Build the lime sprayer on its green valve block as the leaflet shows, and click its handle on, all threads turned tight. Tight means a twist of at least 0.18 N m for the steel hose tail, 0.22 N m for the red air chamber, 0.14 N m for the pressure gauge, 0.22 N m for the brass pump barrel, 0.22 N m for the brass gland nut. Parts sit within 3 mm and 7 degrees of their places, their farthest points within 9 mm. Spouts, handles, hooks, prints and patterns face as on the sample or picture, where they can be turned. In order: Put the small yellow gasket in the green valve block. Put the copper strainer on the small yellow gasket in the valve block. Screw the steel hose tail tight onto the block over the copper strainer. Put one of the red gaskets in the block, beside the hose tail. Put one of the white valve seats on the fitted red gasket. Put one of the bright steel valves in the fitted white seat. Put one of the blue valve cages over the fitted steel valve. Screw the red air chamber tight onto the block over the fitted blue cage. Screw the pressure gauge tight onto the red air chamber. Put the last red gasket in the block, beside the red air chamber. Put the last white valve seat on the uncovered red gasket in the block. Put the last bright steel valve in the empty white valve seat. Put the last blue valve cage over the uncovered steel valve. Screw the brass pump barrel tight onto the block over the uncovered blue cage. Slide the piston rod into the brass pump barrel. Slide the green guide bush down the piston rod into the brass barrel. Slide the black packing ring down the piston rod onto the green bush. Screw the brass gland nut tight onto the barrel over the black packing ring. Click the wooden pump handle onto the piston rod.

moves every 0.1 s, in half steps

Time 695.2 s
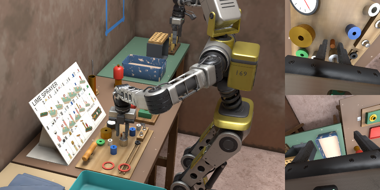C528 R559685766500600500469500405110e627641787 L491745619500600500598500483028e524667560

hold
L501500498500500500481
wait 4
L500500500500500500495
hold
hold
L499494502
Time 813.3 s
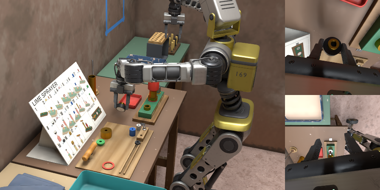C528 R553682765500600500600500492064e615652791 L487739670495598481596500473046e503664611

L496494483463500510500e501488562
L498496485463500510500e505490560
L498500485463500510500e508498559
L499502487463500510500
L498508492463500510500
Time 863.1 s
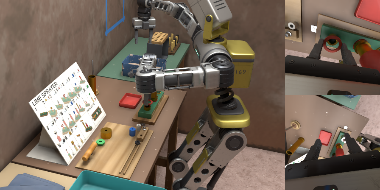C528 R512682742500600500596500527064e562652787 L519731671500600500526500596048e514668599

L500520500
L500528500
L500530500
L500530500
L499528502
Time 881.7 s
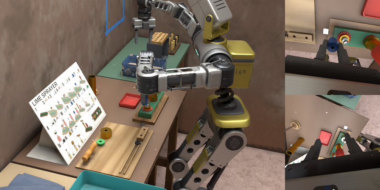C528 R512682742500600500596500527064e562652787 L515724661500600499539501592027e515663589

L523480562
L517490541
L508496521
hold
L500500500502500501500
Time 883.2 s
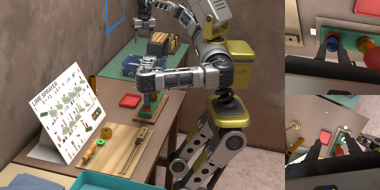C528 R512682742500600500596500527064e562652787 L519732671500600500539500592027e514668599

L500500500
hold
R497502498500498500488 L500500500500500500510
R482508487500490500500 L500500500500500500509
R466514476500478500500 L500496500
R449520465500470500500 L500478500
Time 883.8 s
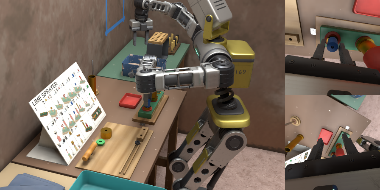C528 R507684738500600500593500537052e559652786 L519732671500600500539500592036e514668599

R440524460500464500500 L499456497
R436524455500462500500 L499446483500498500500
R436524455500462500500 L498446461500496500500
R436526455500462500500 L499450433498492499500
R438526456499462502500 L500454410498492499500
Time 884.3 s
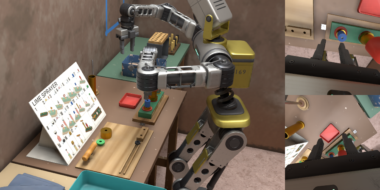C528 R490690727501600500575499566052e542651777 L519718660500600500535500594036e515661591

R438524456501462503500 L500458398500492500500e531472399
R438524456501462503500 L499458396500492500500e540474395
R435524457499462502500 L499456396500490500500e550478399
R435526457500462500500 L499458396498490499500e558478400
R438526456500462500500 L501458397498490499500
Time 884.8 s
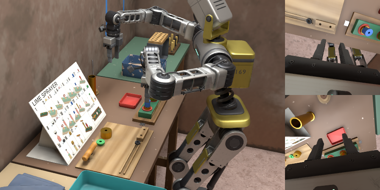C528 R473697715501600500547499588052e528652764 L518707633499600500527500596036e526654564

R438524456499462502500 L499456396498492499500
R435524457499462502500 L499456396500492500500
R436524455502460501500 L499458396500490500500
R438524456502460501500 L499458396498490499500
R438524459499464502500 L499458396498492499500
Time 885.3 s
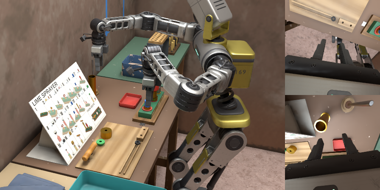C528 R456703704500600501513499599052e516654746 L518695605499600500519500598036e548653543

R449520465499470502500 L498456397498492499500
R462516474499476502500 L500456398498490499500
R478508486 L499458400500490500500
L500462406500492500500
R500498500502500501500 L501470427498494499500
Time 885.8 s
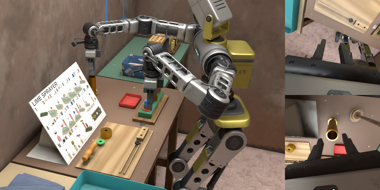C528 R450706699500600500499500600052e512656735 L518684579500600501511499599036e567654534

L500480451498496499500
R500500500500500500500 L499490476
hold
hold
hold
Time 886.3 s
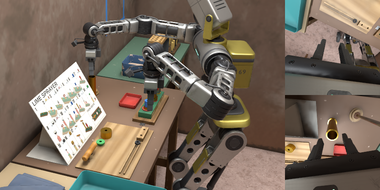C528 R450706699500600500499500600052e512656735 L518682575500600500510500600036e571654533

R499520502
R497540501
R497560501
R498566499
R500558500
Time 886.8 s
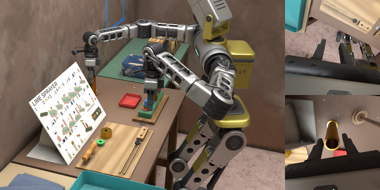C528 R449719699500600500499500600052e512661735 L518682575500600500510500600036e570654533

R500542500
R500522500
R500508500
hold
R500500500500500500474
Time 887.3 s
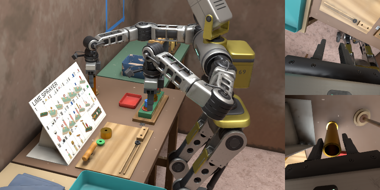C528 R449723699500600500499500600052e512664734 L518682575500600500510500600036e570654533

hold
hold
hold
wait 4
R501500503
hold
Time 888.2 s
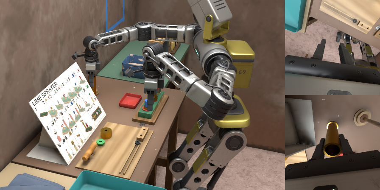C528 R449723699500600500499500600038e512664735 L518682575500600500510500600036e570654533

hold
hold
R501468503
R503438502500498500500
R513422491499486502500
R530430486500472500500
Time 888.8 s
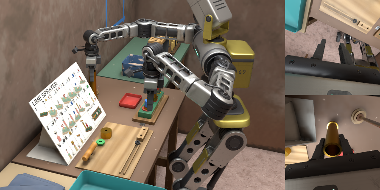C528 R451714699500600500496500600037e513660736 L518682575500600500510500600036e570654533

R551446480500464500500
R567460476500464500500e517474544
R574468473500462500500
R574470473500462500500
R574470473498462499500
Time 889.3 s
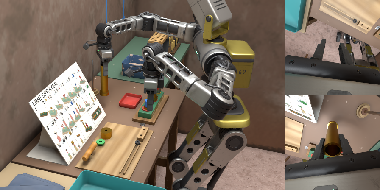C528 R467704693499600501462499593037e516654746 L518682575500600500510500600036e570654533

R573470475498462499500
R574468473500462500500
R574470473500464500500
R574470473500464500500
R573470475500462500500
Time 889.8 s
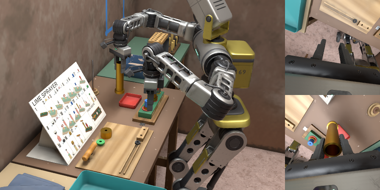C528 R486697686499600500433499575037e519651750 L518682575500600500510500600036e570654533

R573470475501462498500
R574470473499462497500
R572472472498462499500
R574474473500464500500
R575478474500464500500
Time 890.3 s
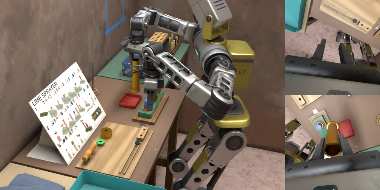C528 R506690679500600500412500547037e518648749 L518682575500600500510500600036e570654533

R574482473500464500500
R559486478500470500500
R544490483500478500500
R523494491500488500500
hold
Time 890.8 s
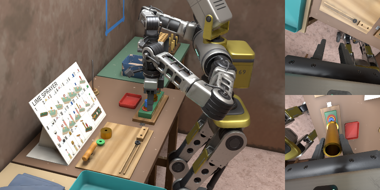C528 R520688674499600500403499525037e517646745 L518682575500600500510500600036e570654533

R500498500
hold
R500502500
R498524492
R495546485e492520490
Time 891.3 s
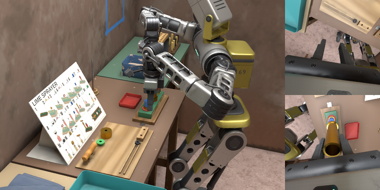C528 R519690673499600500403499525037e516647744 L518682575500600500510500600036e570654533

R494542487e494516491
R497524493e498510496 Le504494498
R499516497e498508499
R501522498e498510499
R500536500e498518499
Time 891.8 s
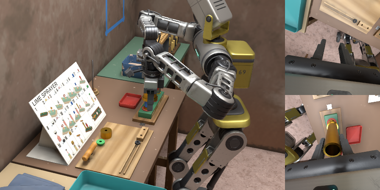C528 R519699671499600500403499525037e515651743 L518682575500600500510500600036e571653533

R500544500e498526503
R502540501e499520502
R502538501
R501538503
hold
